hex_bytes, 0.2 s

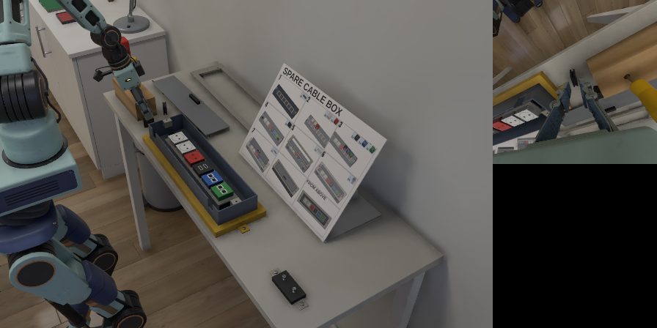R -316 914 1375, 28 96 9, -32 1 95, 22. Base. Camera 974, 0 64 77, 100 0 0

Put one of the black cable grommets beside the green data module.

8358098AD800800800D70800800800
